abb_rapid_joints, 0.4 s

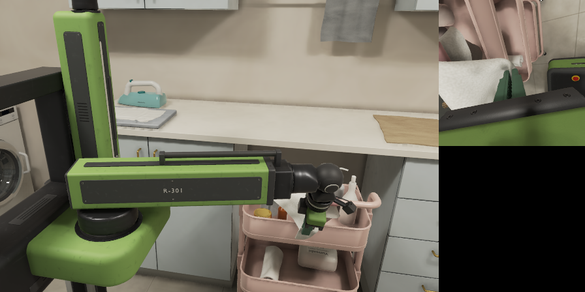R joints -15 24 26 -90 14, 550 246 797, -10 42 -90, 0 -91 -42, 4. Torso joints 528. Camera 458 -654 1408, -18 91 -37, 98 20 1
MoveAbsJ [-14.8,24.1,25.6,-89.6,13.6], vmax, fine, tool0;
g_MoveTo 4.2;
Set_torso [528.3];

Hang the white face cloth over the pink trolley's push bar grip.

g_MoveTo 0.0;
Set_torso [520.4];
